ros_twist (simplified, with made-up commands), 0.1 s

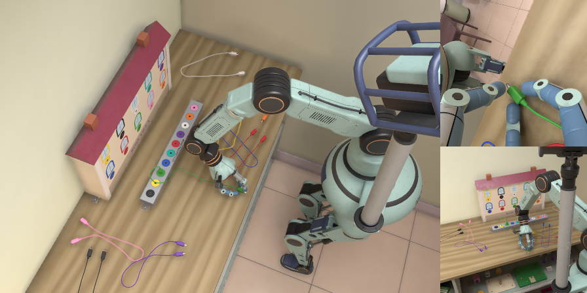R 327 197 819, -67 8 -73, 73 -10 -68, 24, tips 0 -20 147, 18 9 146, -17 9 146. Base. Camera 181 937 2420, 15 -47 -87, -93 -37 4

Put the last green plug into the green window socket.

twist: {linear: {x: 0.000, y: 0.000, z: -0.009}, angular: {x: 0.00, y: 0.00, z: 0.00}}
gripper: {position: 0.015}
thumb: {thumb_x: 0.000, thumb_y: 0.000, thumb_z: 0.000}
index: {index_x: 0.000, index_y: 0.000, index_z: 0.000}
middle: {middle_x: 0.000, middle_y: 0.000, middle_z: 0.000}
cmd_vel: {linear: {x: 0.000, y: 0.000}, angular: {z: 0.00}}
